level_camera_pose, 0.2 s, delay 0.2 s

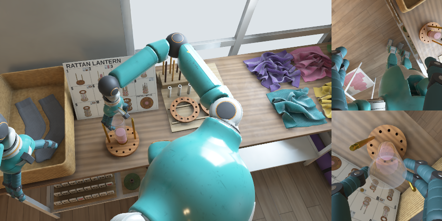R -169 944 524, 0 100 -1, -64 -1 -77, 53, tips 0 -35 145, 12 35 147, -12 34 147. L -317 666 219, 0 100 1, 39 -1 92, 126, tips 0 75 145, 12 -74 147, -12 -74 147. Base. Camera 1162, 3 85 52, 100 -4 0
R458736381500600499436499423053t500500500i500500500m500500500 L421666305500600501539499592126t500500500i500500500m500500500 B500500500

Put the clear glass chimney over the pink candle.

R458747381500600499436499423038t500511498i500491499m500492499
